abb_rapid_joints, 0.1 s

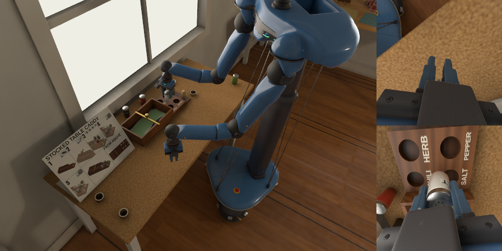R joints 12 12 97 0 -109 116, 498 -307 879, 0 0 -100, -78 62 0, 41. L joints -6 17 82 0 -99 96, 538 169 833, 0 0 -100, 100 0 0, 17. Torso joints 717. Base. Camera 647 1031 2050, -14 -66 -74, -98 20 1
T_ROB_R: MoveAbsJ [12.2,12.3,96.5,-0.2,-108.6,116.2], vmax, fine, tool0;
T_ROB_R: g_MoveTo 40.6;
T_ROB_L: MoveAbsJ [-5.8,17.0,81.8,0.2,-99.0,95.9], vmax, fine, tool0;
T_ROB_L: g_MoveTo 16.8;
Set_torso [717.2];
Set_base [0.0,0.0,0.0];

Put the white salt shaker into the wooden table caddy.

T_ROB_R: MoveAbsJ [10.2,10.5,98.2,0.3,-108.6,122.3], vmax, fine, tool0;
T_ROB_R: g_MoveTo 30.6;
Set_base [0.0,-0.1,0.0];
